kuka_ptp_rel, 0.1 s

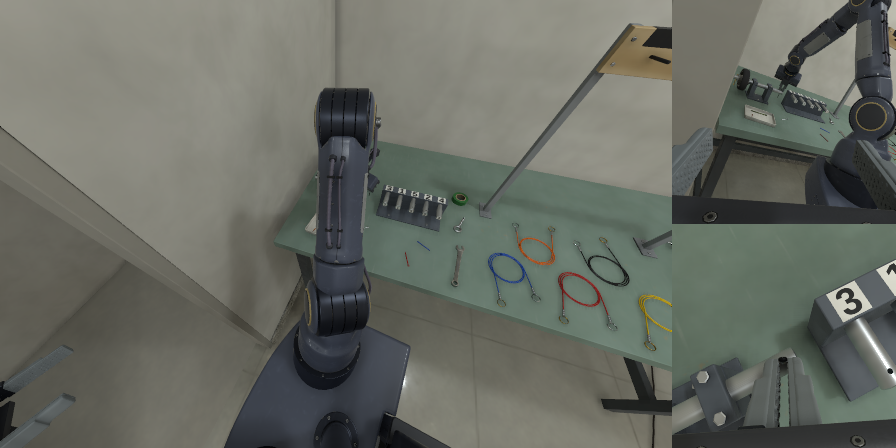R joints 53 21 -22 101 -54 22 84, 150 -713 893, -18 -52 -84, -95 31 1, 6. L joints 19 32 10 100 51 89 69, 407 90 1082, -25 -97 -7, -91 21 35, 110. Torso joints 503. Camera 2 -69 1509, 25 -55 -80, -91 -41 0

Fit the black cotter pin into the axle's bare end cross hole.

R: GRIP(3.6)
